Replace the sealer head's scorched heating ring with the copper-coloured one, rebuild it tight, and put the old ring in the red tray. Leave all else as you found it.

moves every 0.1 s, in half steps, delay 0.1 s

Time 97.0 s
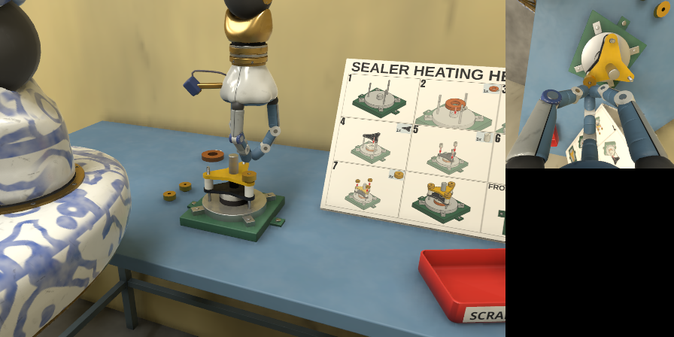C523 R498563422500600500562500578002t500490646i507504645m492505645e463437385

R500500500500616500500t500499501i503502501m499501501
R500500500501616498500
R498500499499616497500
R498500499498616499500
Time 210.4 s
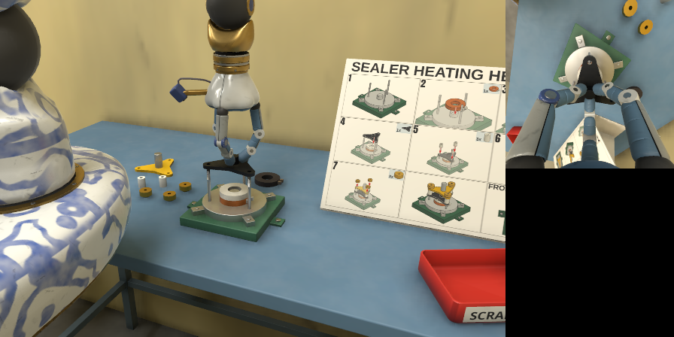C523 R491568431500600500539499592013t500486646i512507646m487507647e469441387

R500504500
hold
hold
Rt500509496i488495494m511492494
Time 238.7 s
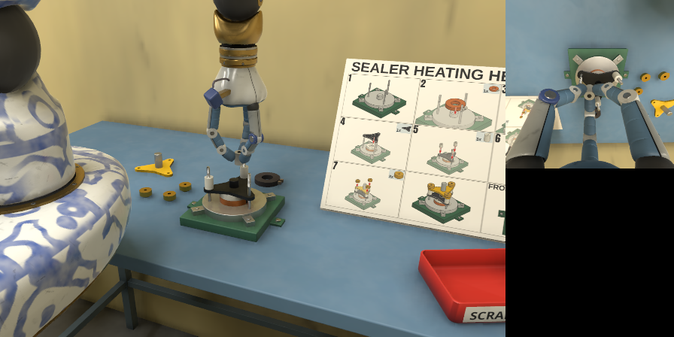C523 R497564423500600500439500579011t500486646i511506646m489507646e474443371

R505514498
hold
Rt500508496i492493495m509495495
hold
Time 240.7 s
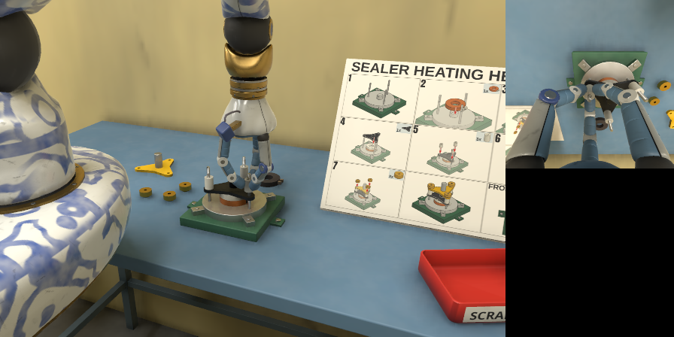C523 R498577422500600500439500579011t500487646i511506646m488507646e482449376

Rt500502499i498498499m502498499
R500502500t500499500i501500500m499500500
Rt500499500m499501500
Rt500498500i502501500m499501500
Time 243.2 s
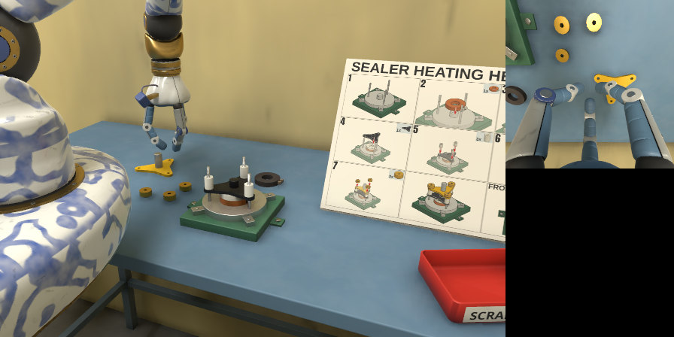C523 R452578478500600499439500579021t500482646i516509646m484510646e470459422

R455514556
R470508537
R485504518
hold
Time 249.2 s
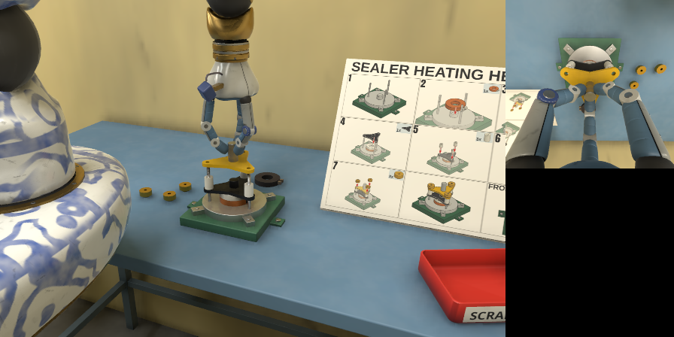C523 R491563431501600500439501579013t500485646i513507646m488507646e473442377

R500508500
R500508500
R500506500
Rt500507497i490493494
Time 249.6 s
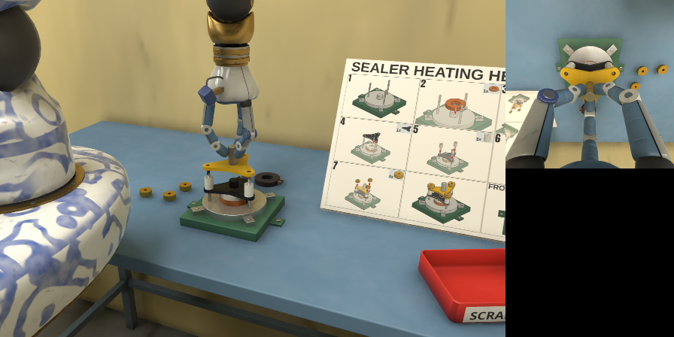C523 R491565431500600499439501579013t500485646i513507646m488507646e475443378

R500500500
hold
hold
R498508499
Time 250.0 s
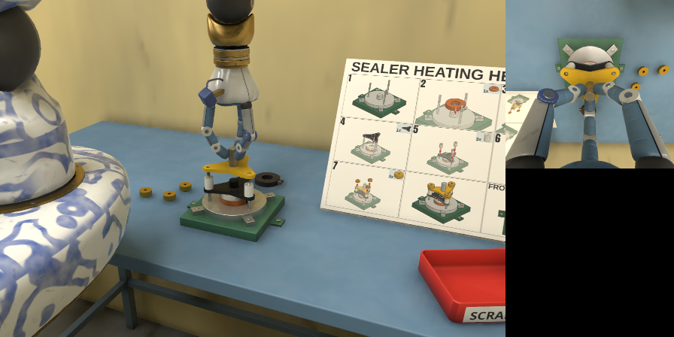C523 R491565431500600500439501579013t500485646i513507646m488507646e475443378

R498516499
R500516500
R500512500t500506497i492495496m507496496
R500508500t500502499i497498499m503499499
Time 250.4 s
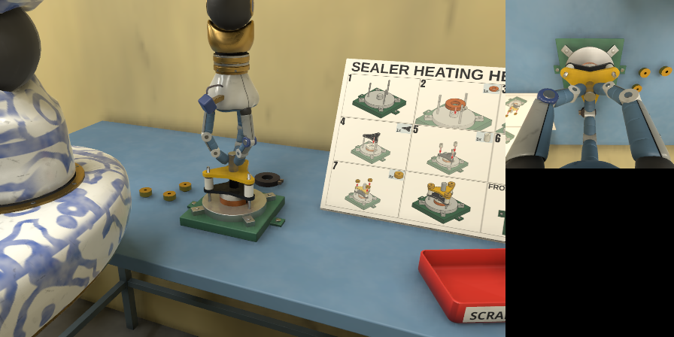C523 R491569431500600499439501579013t500485646i513507646m488507646e477445380

R500502500t500499500i501500500m499500500
Rt500499500i501501500m499501500
Rt500498500i502501500m498501500
Rm499501500
hold
Rm499501500
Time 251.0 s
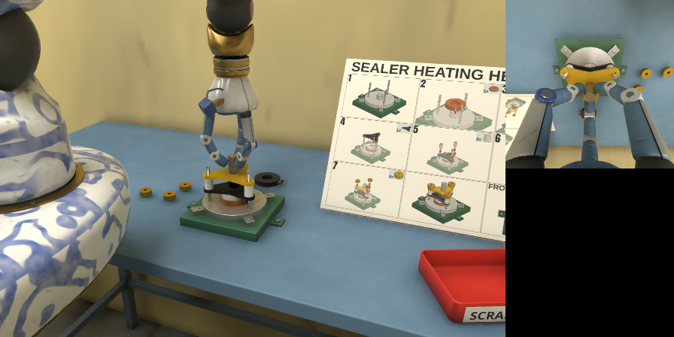C523 R491569431501600500439501579019t500482646i516509647m485509646e477445380

Rm498501500
Ri500501500
Rt500499500
R500496500
R500482500
R499466502
R492456507
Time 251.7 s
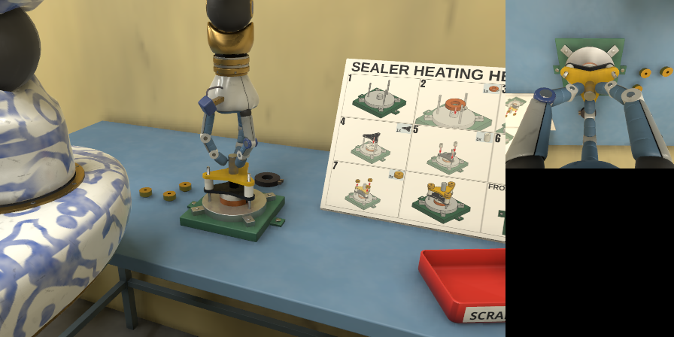C523 R491567431501600500439501580021t500482646i516509647m484509646e474443379

R484458515t500497500i503502500m497502500
R468482532499500502500
R452508548
R441536561
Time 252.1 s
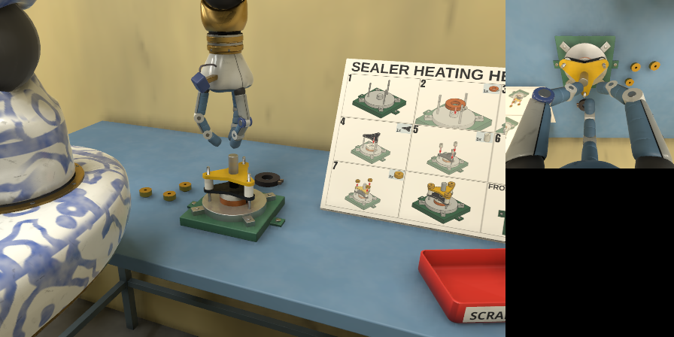C523 R486561436500600499439501580026t500479646i518511647m482510646e471441382

R435554565e523532574
R436564563e522540582
R439566560e513542587
R445566552e505542586
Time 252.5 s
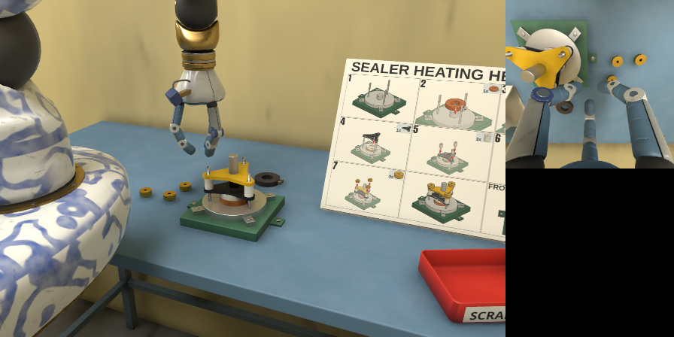C523 R472573450500600499439501580027t500479646i519511647m481511646e475450400

R454564543e500540577
R472552527
R489536510
R497518503
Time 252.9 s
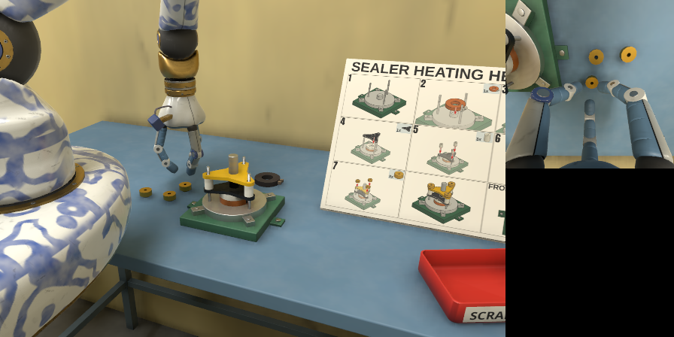C523 R464585457500600499439501580027t500479646i519511647m481511646e475457412

R500506500
R500500500
hold
hold
R500516500
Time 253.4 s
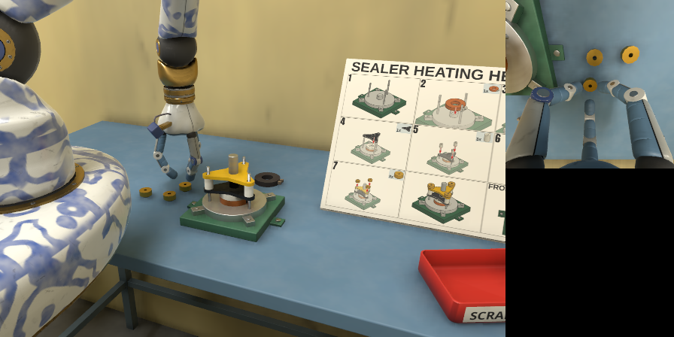C523 R464587458500600499439500580027t500479646i519511647m481511646e475457413

R497532501
R499534502501500498500
R498526499
R501512498
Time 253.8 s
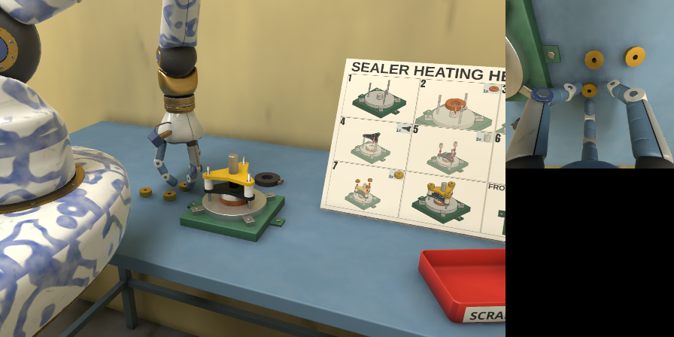C523 R464593458500600500439501580027t500479646i519511647m481511646e475461418

R500504500
R500500500
Rt500504500i496497500m504498500
hold
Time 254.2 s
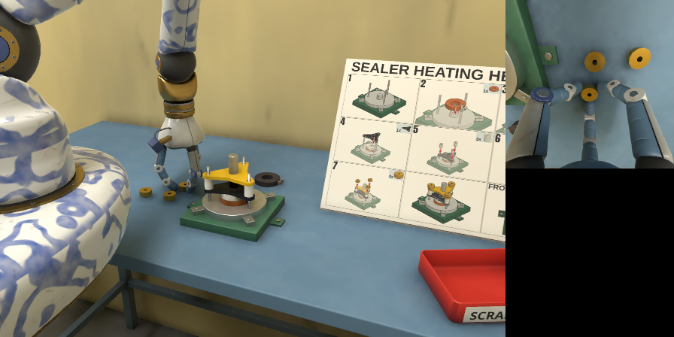C523 R464594458501600500439501580026t500479646i518511647m482511646e475461418

Ri496497500m504498500
Rt500500499i498499499m501499499
Rt500503498i494497496m505497497
Rt500507497i490494494m509495495
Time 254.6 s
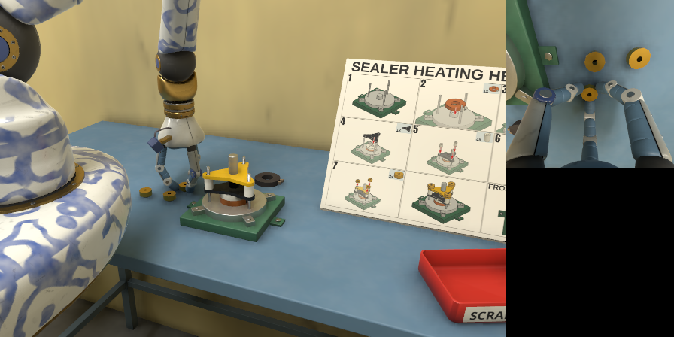C523 R464594458501600500439501580022t500481646i516509647m483509646e475461418

Rt500509497i489494495m511494495
Rt500508497
R500494500
R500486500i490494495
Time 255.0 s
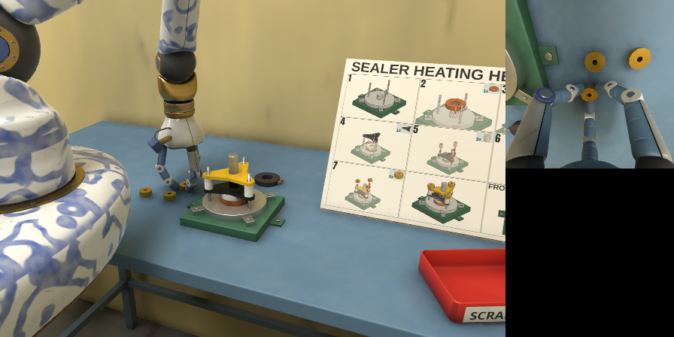C523 R464594458501600500439501580020t500482646i515509646m484509646e475461418

R500476500
R500466500
R500462500
R500468500
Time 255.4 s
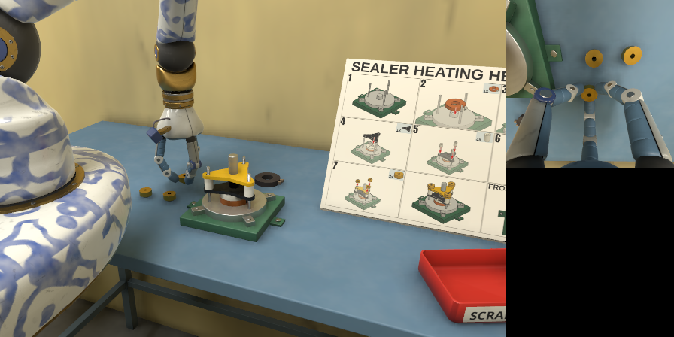C523 R464587458501600500439501580020t500482646i515509646m484509646e474457414

R500478500
hold
hold
hold
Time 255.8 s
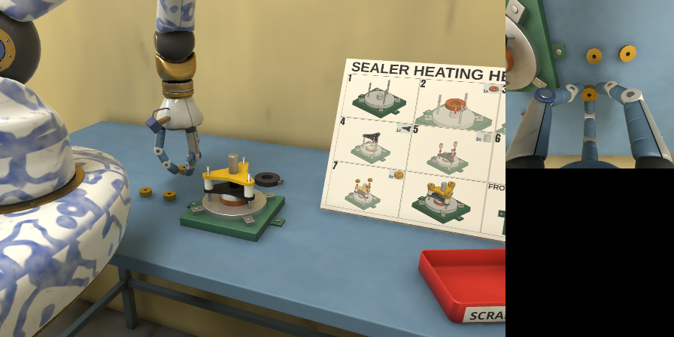C523 R464584458501600500439501580020t500482646i515509646m484509646e474455412

R511488494500494500500
R526474487502488501500
R544456476501478503500
R560442470499470502500e526480419
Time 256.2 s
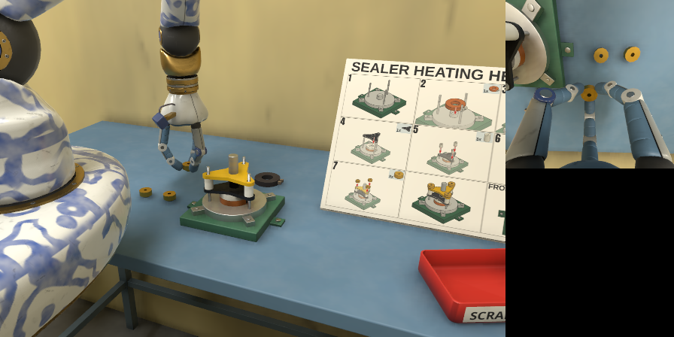C523 R469579455500600500432500574020t500482646i515509646m484509646e476453405

R572436463500466500500e524480410
R580434460500462500500
R581440458499462502500
R577450461499464502500
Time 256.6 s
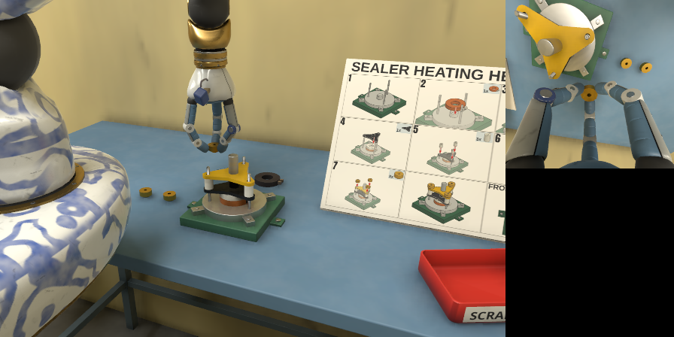C523 R485566447500600501416499553020t500482646i515509646m484509646e480449386

R562468469500470500500
R543484478498478499500
R523508488498488499500
R511528496
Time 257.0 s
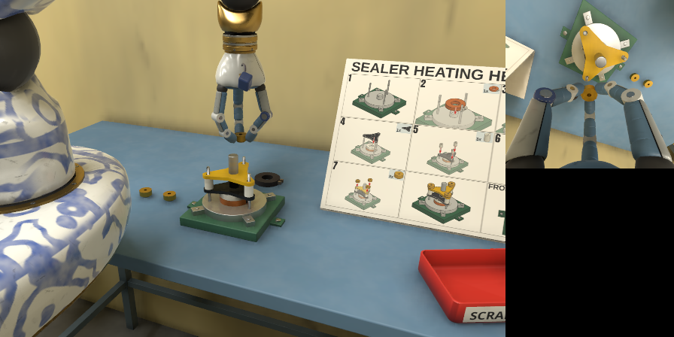C523 R495562442499600500408499539020t500482646i515509646m484509646e483450379

R503534499m509493495
R500526500
R498514499
hold
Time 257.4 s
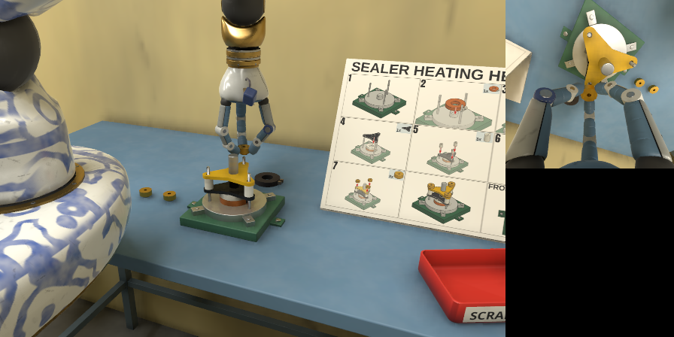C523 R495568442499600500408499538020t500482646i515509646m484509646e485452381

hold
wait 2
R500502500i491493495m510494495
R500504500501500498500
R500506500
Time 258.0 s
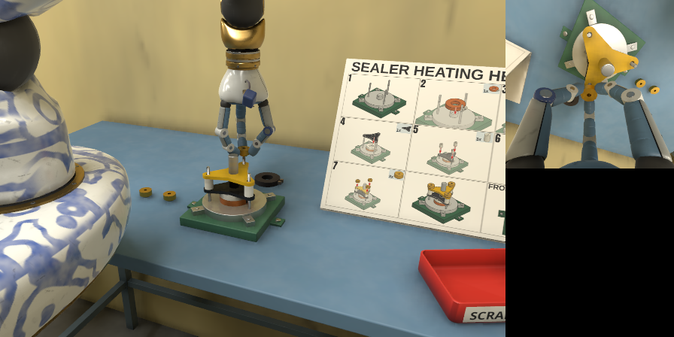C523 R495568442500600500408500538020t500482646i515509646m484509646e485452381

R498506499
R500508500
R500508500
hold
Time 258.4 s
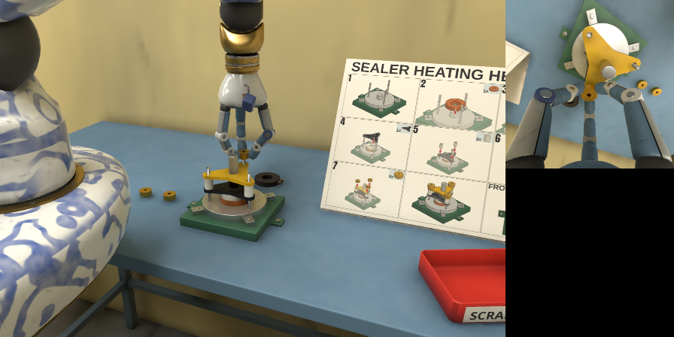C523 R495570442500600500408500538020t500482646i516508646m484509646e485453382

hold
hold
R500506500
R500510500500502500500
R500508500500512500500
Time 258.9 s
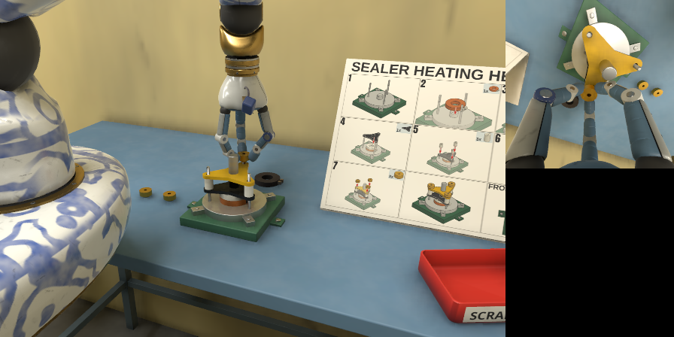C523 R495571442500600500408500539020t500482646i516508646m484509646e486453382

R500504500500526500500
R500502500500550500500e493494510
R500502500500572500500
R501502498500582500500t500508496i490495495m508493495
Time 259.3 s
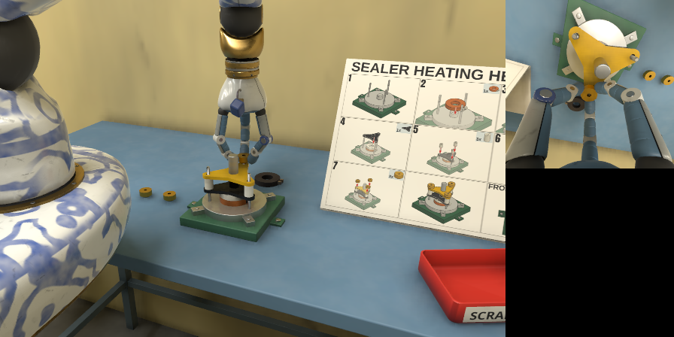C523 R495572442500600500426500568020t500482646i516508646m485509646e484452385

R501502498500586500500
R501502498500586500500
R500502500500580500500
R500502500500550500500
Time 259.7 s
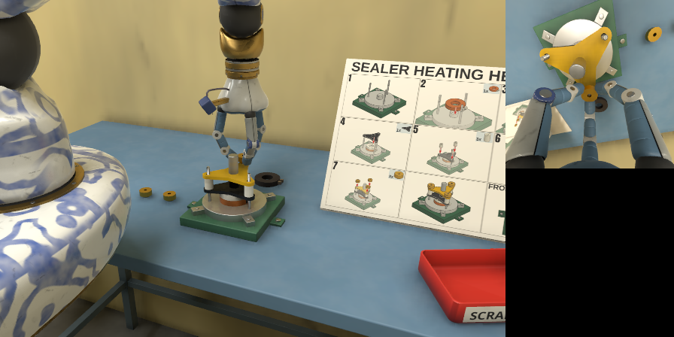C523 R495572442501600500479500598020t500482645i515509646m484509646e479449390

hold
hold
hold
R500500500500500500500
hold
hold
hold
R500500500
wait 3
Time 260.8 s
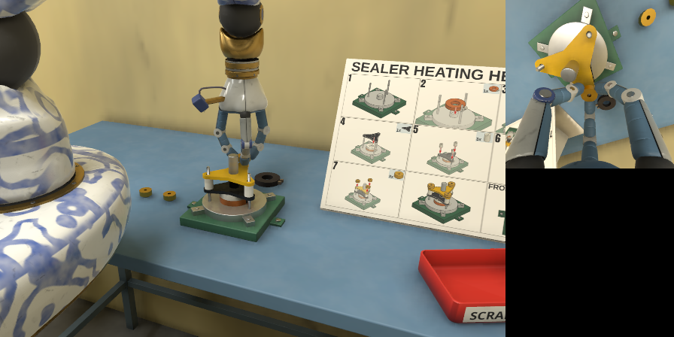C523 R495572442501600501487500599022t500481645i516509646m484510646e478448390

Rt500505498i493497497m506494497
Rt500502499i498499499m502498499
R501502498t500499500i501500500m499500500
Rt500499500i501500500m499501500
R501498498
R500482500
R500464500499496502500t500501501i500501500m499500501
R500456500500482500500t500503501
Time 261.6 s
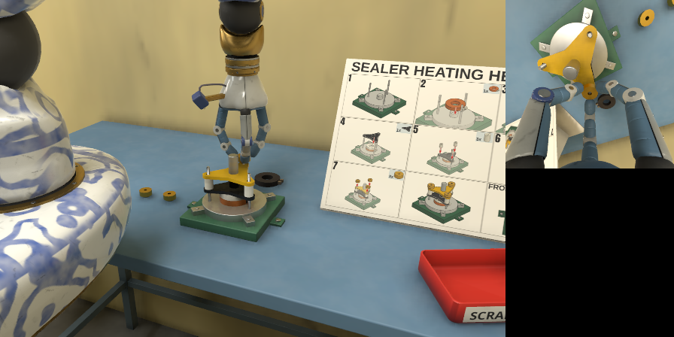C523 R495568442500600500486500599024t500481646i517509646m483510646e477446388

R503460499500464500500
R502476501500434500500t500504500
R502490501500410500500t500505500
R500498500499400502500t500505500
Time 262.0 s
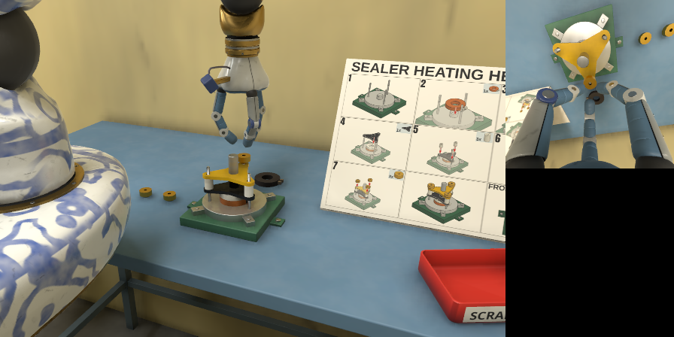C523 R496562442501600501444500583021t500485646i517510646m482510647e477446383

R500500500499396502500t500505500e532522473
R499500502500396500500t500505500
R500500500501396498500t500505500
R498500499500396500500t500505500e530526474
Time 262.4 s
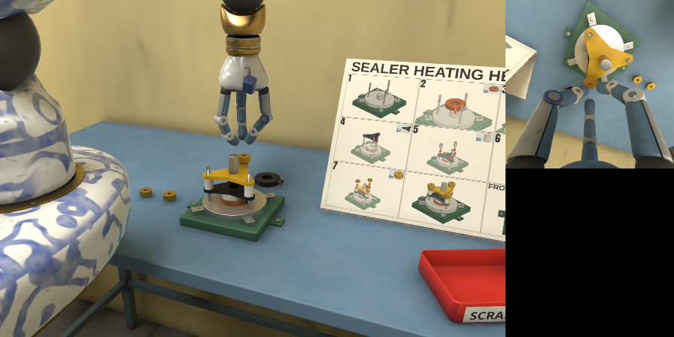C523 R495562442500600500402500521017t500491647i517511646m482510647e483450378

R500502500500398500500t500503500i500499500m501499500
R502510501500398500500t500503498i495497498m506497497
R500518500500398500500t500502500i498498500m503498500e537538482
R499520502500396500500i496498500m504498500e537542482
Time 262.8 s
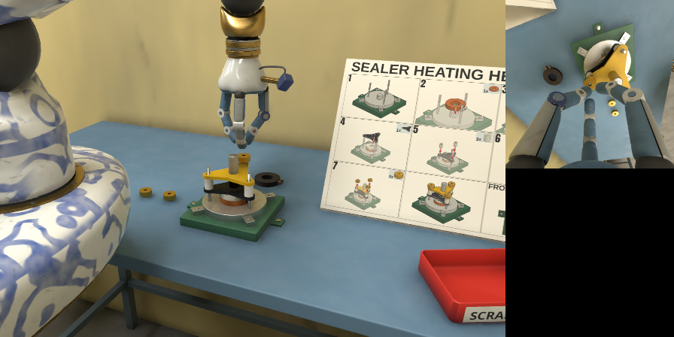C523 R495564442500600500415500447010t500496646i515509646m485508646e490457374

R500520500500406500500m502499501e531538486
R500522500500444500500i497498500m504498500
R500522500500492500500i496498500m504498500
R500516500500552500500i496498500m504498500
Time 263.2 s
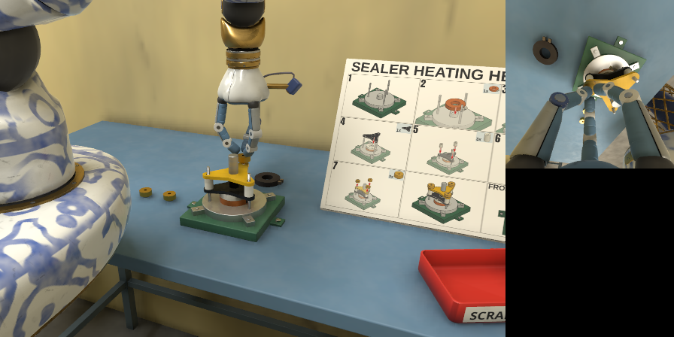C523 R496569442500600500444500417005t500497646i512507646m487508647e495463373

R498510499500598500500m500499500
R498510499500620500500i496498500e476472524
R498510499500624500500m500500499e475474526
R500510500500624500500e473474530
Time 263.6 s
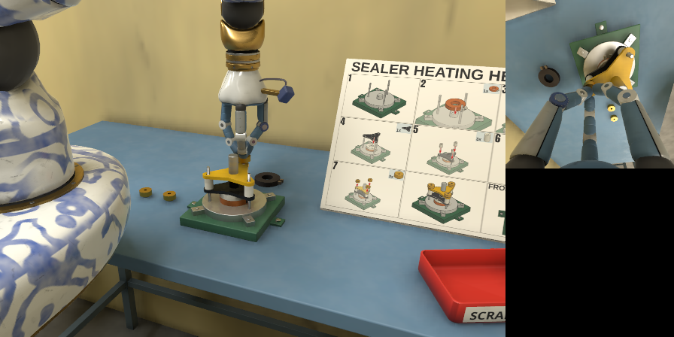C523 R495569442500600500402500481005t500496646i511506646m487507647e490457377

R500510500500624500500i495498500e472474531
R499510502500624500500e472476533
R501510503500624500500e472478533
R502510501500626500500i495498500e471480535
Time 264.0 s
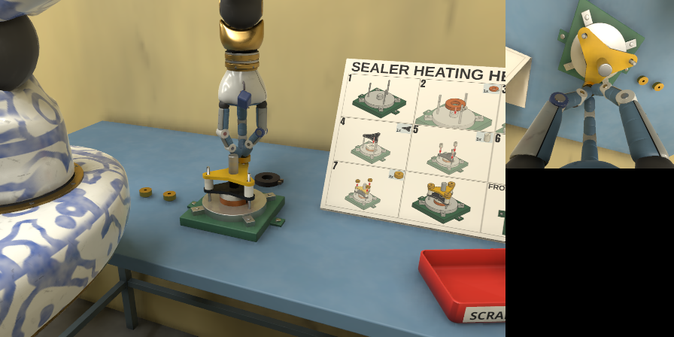C523 R495568442500600500424500565004t500496646i510505647m487507647e483451383

R504512502500624500500e473482534
R504512500501626498500i495498500e473484534
R504512500499624497500i495498500
R505512498498624499500i494498500
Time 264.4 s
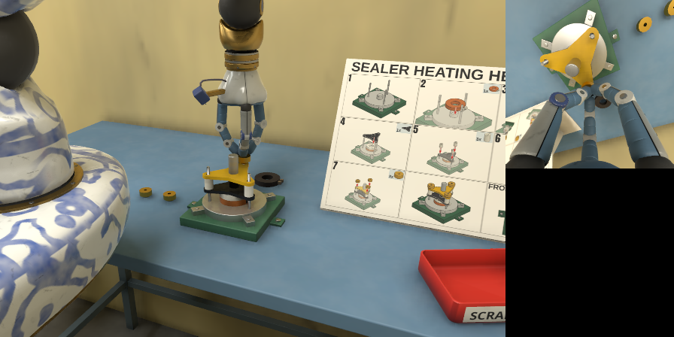C523 R495568442500600500502500600004t500496647i509504647m486508647e477447389

R503512497500626500500
R504512495498626499500t500503499i495499498m505497498
R504514495498624499500t500506496i492496495m509495495
R502514495498626499500m509495496e480498530
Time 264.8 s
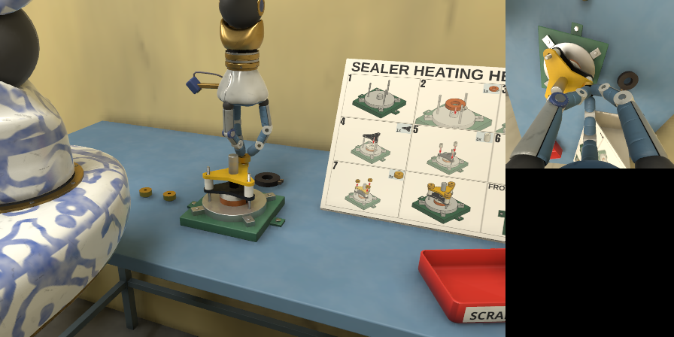C523 R495568443500600501579499561003t500496646i509504647m487507647e470444396

R501512494498626499500t500505497i491496496m508496496
R500510496497624501500
R497510497497624501500
R497510497498624499500
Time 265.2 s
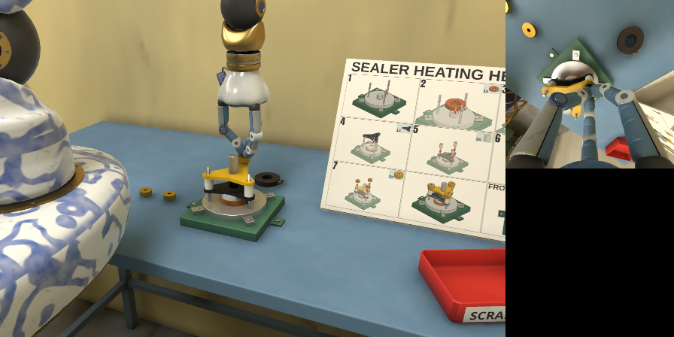C523 R496569442500600500597500475002t500497646i509504646m488506646e465443401

R496510498500612500500
R498510499499570502500
hold
hold
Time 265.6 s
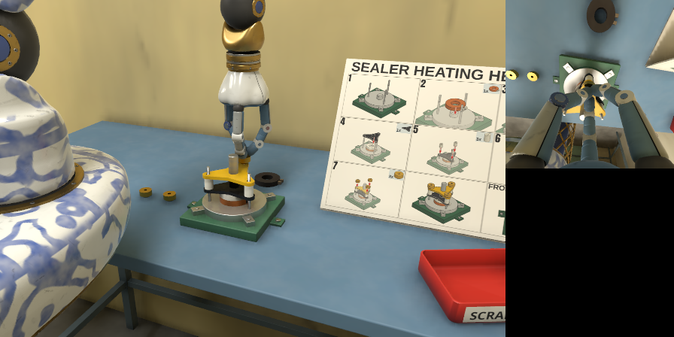C523 R496569442500600500572500430001t500497646i509504646m488506646e462442404

R498510499500502500500
R498502499
R497494501499494502500
R498494499499452502500t500505498i491496496e512498483
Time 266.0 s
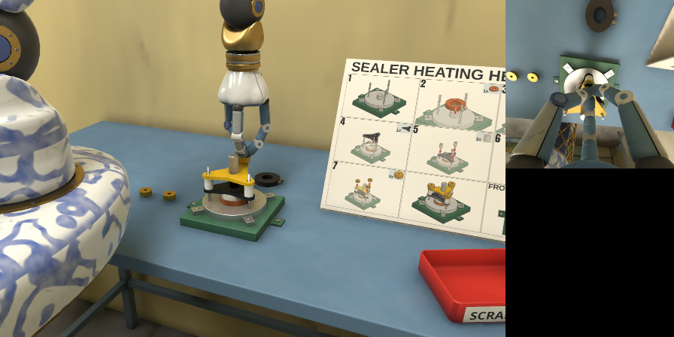C523 R495568442500600500573500432000t500497646i508505647m490505645e461442404

R500496500500406500500t500506497i490494495m506497497
R500498500500408500500t500507496i489494493m507496496
R499500502500450500500t500508496i488493493m508495496
R500500500
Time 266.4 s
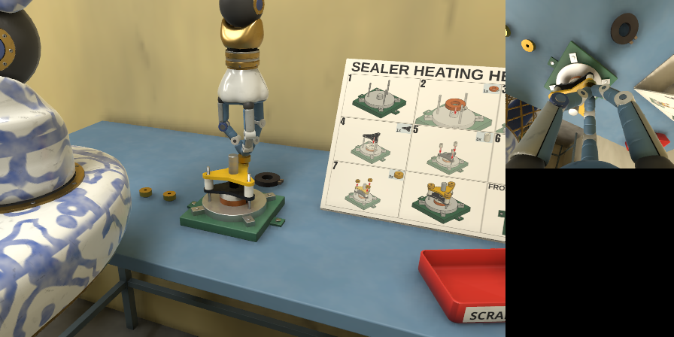C523 R495568442501600500598499480000t500497646i508505647m491505645e464442400

hold
R500500500500498500500t500504498i494495496m503498498
R500500500500474500500t500501499i496497498m501500500
R500498500501442503500
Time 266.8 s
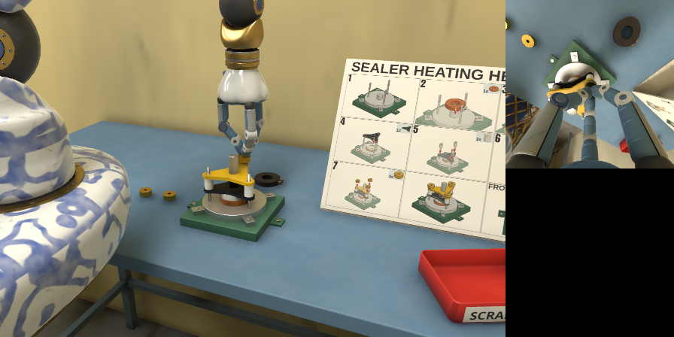C523 R495568442501600500599499488000t500497646i508505647m490505645e465442400

R501498498501410503500
R503500499500390500500i495498497
R500500500500382500500
R499500502500380500500i496498497e530510472
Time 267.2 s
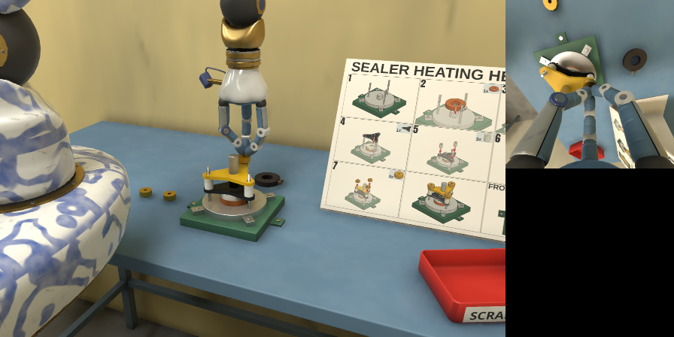C523 R495568442500600500581500559001t500496646i508505647m490506646e469443396

R500500500500378500500i496498498m502499499
R502500501501378503500
R500500500499380502500t500501499
R500500500500380500500
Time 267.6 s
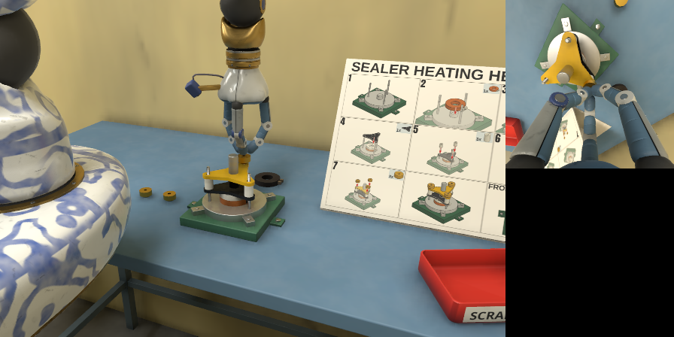C523 R496568442500600500504500600001t500496646i509506647m490506646e475446390

R498500499502380501500
R500500500502378501500e533520467
R500500500500380500500
R502500501500380500500
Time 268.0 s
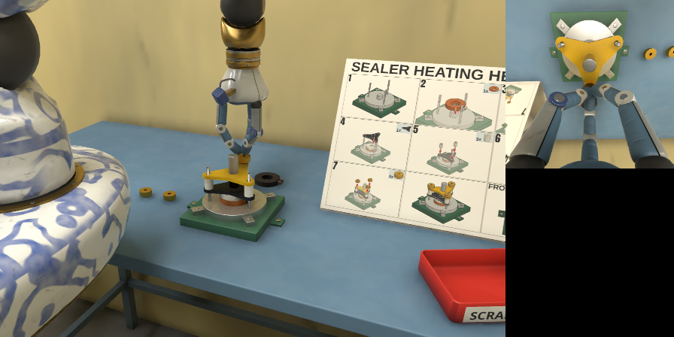C523 R495568442500600500425500566001t500496646i509505647m490506646e482449384

R500500500500378500500e534528469
R500500500502380501500
R500500500502378501500
R500500500500382500500
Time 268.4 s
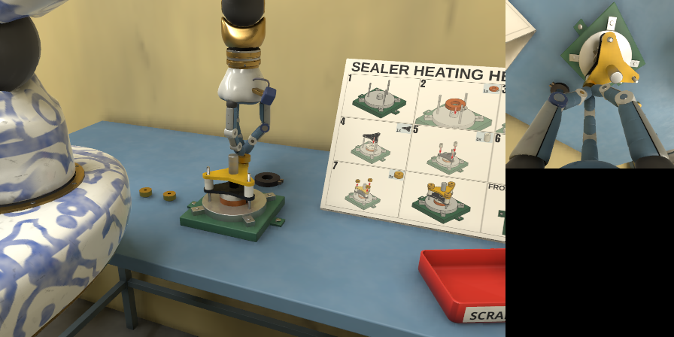C523 R496568442500600500400500493001t500496646i509505647m490506646e487454378

R500508500500414500500
R500516500
R500514500501528498500i496499498e501500507
R498508499500584500500i496498498m503499498
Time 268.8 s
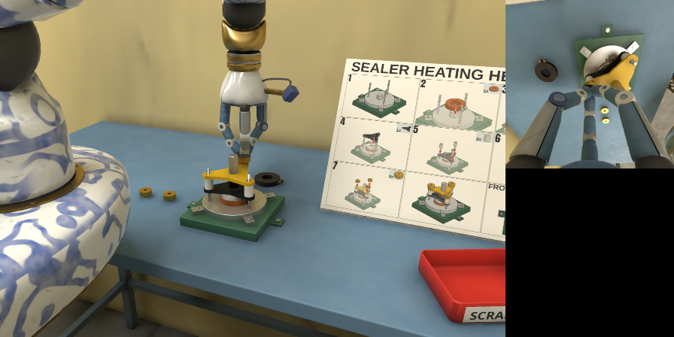C523 R496569442500600500411500454001t500496646i508505646m490506646e491458376

R500508500500614500500t500505497i492496496m507496496
R500508500500622500500t500508496i489494494m509495495
R499508502500624500500t500497501i502501501m498501501
R499508502500624500500t500499501i498499501m501499501e472480531
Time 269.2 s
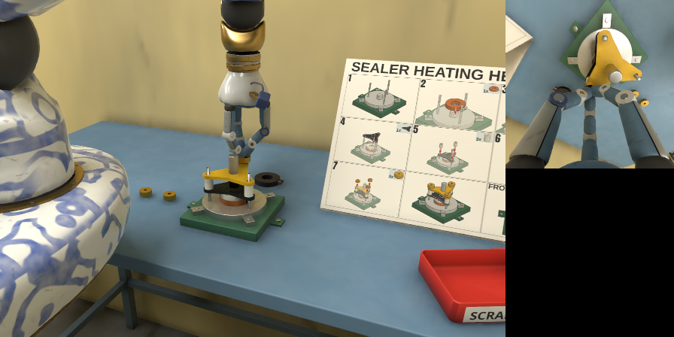C523 R496569441500600500407500536000t500497645i508505645m491505645e485452382

R499508502500626500500
R500508500499626502500m502499501
R500510500499626502500i496499501m503498501
R500510500498626499500
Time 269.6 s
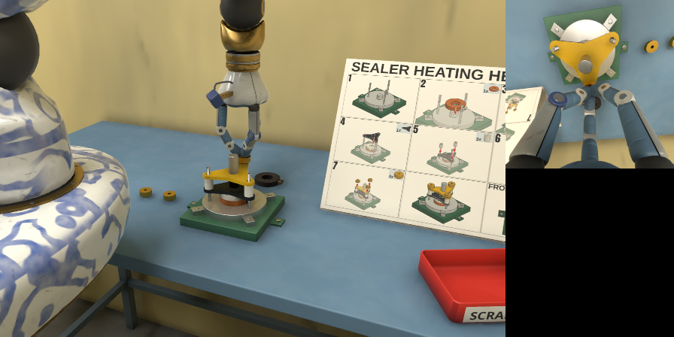C523 R495569442500600500471500596000t500495646i508503646m491505646e478448388

R501510498498624499500i495499500m504498500
R501512498500624500500i498501499m502499499e480492528
R501512498500626500500t500505498i493498497m506497497e483496527
R501512498497624501500t500509496i489496494m510495494
